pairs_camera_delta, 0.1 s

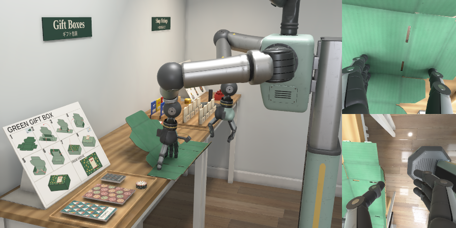R 236 103 1798, -12 95 29, 96 18 -20, 65, tips 0 -42 145, 23 41 147, 0 41 147, -23 41 146. L -23 199 1653, -12 94 31, -33 25 -91, 126, tips 0 77 144, 23 -75 146, 0 -74 147, -23 -74 146. Base. Camera 1408, 2 -97 -25

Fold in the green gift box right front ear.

R: position x=+16 y=+40 z=+18 rotation rx=+0.3 ry=-2.5 rz=-1.2 grip=+1 thumb thumb_x=+0 thumb_y=-1 thumb_z=+0 index index_x=+0 index_y=+0 index_z=+0 middle middle_x=+0 middle_y=+0 middle_z=+0 ring ring_x=+0 ring_y=+0 ring_z=+0 | L: position x=+1 y=+11 z=+1 rotation rx=+0.3 ry=+0.5 rz=+0.1 grip=-8 thumb thumb_x=+0 thumb_y=-10 thumb_z=+4 index index_x=+0 index_y=+8 index_z=+3 middle middle_x=+0 middle_y=+0 middle_z=+0 ring ring_x=+0 ring_y=+1 ring_z=+0 | base forward=+0 left=+0 turn_left=+0.0
